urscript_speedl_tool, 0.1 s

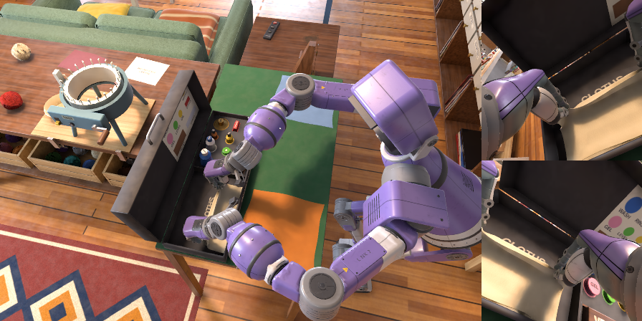R -127 1046 574, -2 100 -4, -97 -1 25, 0, tips 16 33 123, 21 45 124, 4 42 123, -12 47 122. L -171 1044 402, 1 100 5, 97 1 -24, 0, tips 15 -37 123, 22 -47 125, 3 -45 124, -12 -47 122. Base. Camera 1096, -4 84 54, 100 4 0

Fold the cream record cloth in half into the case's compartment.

speedl(in_tool([0.000, 0.047, 0.044, 0.00, 0.00, 0.00]), a=5) # right
rq_move(255) # right
set_thumb([0.000, 0.000, 0.000]) # right
set_index([0.000, 0.000, 0.000]) # right
set_middle([0.000, 0.000, 0.000]) # right
set_ring([0.000, 0.000, 0.000]) # right
speedl(in_tool([-0.001, -0.048, 0.044, 0.00, 0.00, 0.00]), a=5) # left
rq_move(255) # left
set_thumb([0.000, 0.000, 0.000]) # left
set_index([0.000, 0.000, 0.000]) # left
set_middle([0.000, 0.000, 0.000]) # left
set_ring([0.000, 0.000, 0.000]) # left
set_base([0.000, 0.000, 0.00])
